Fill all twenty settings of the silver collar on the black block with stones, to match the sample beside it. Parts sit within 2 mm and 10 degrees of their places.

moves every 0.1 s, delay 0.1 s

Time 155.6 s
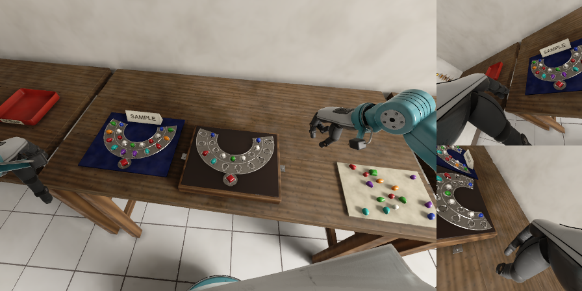C553 R576617341499600502456498590010t515529625i515564626m507544574e623575253 L407598303499600502553502415096t515512623i521394624m504394625e368555229 E488553

R549506470499502500500e505496454
R549507468
R547509467499502499500
R546510466500502499500
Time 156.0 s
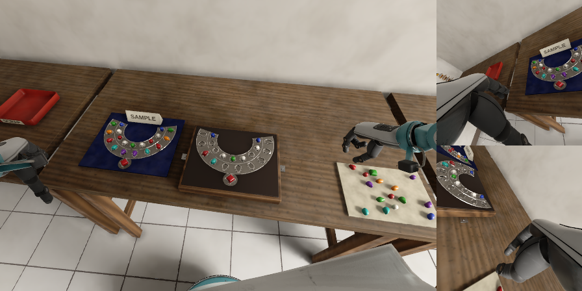C553 R597619328499600502458498591010t515529625i515564626m507544574e623574234 L407598303499600502553502415096t515512623i521394624m504394625e368555229 E488553

R545511464499503500500
R544513463
R542516463499502499500
R538520465
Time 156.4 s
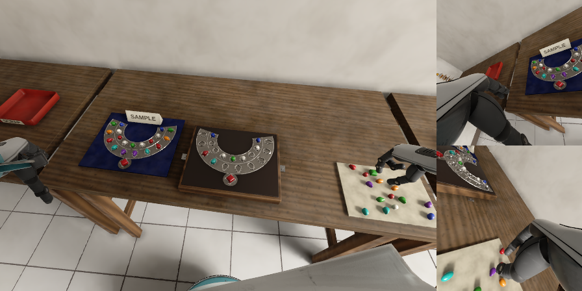C553 R615624313499600502461498592010t515529625i515564626m507544574e619575219 L407598303499600501553502415096t515512623i521394624m504394625e368555230 E488553

R527521474500502500500
R515520485
R506513494
hold
